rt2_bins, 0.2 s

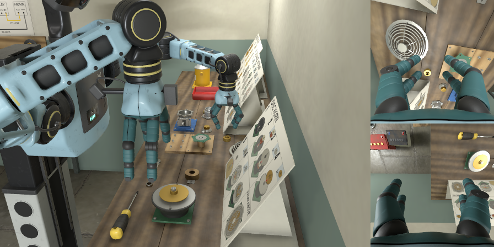R 359 -363 352, 0 0 -100, 0 100 0, 112, tips 19 -66 131, 19 66 131, -19 66 131, -19 -66 131. L 485 288 118, -1 0 -100, -99 -14 1, 44, tips 18 30 131, 19 -30 131, -19 -30 131, -19 30 131. Base. Camera 495 -879 644, -12 90 -41, 99 12 -3

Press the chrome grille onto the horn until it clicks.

0 128 128 128 128 128 128 0 128 128 128 128 128 128 128 128 128 128 128 128 155 128 126 127 128 149 154 128 128 128 128 128 128 128 128 128 128 128 128 128 128 128
